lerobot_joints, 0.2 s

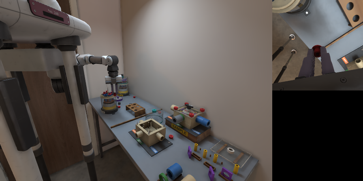R joints -26 104 75 140 69 89 47, 441 -218 212, 0 0 -100, 30 -95 0, 14. Torso joints 672. Base. Camera -359 -486 491, 94 13 -31, 13 -99 -2
{"j1.pos": -26.1, "j2.pos": 104.3, "j3.pos": 74.6, "j4.pos": 139.7, "j5.pos": 69.2, "j6.pos": 88.5, "j7.pos": 47.3, "grip.pos": 13, "t1.pos": 672.2, "forward.pos": 0.0, "left.pos": 0.0, "turn_left.pos": 0.0}

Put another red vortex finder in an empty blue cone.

{"j1.pos": -36.6, "j2.pos": 101.7, "j3.pos": 73.3, "j4.pos": 139.3, "j5.pos": 69.8, "j6.pos": 91.5, "j7.pos": 55.4, "grip.pos": 9, "t1.pos": 672.2, "forward.pos": 0.0, "left.pos": 0.0, "turn_left.pos": 0.0}
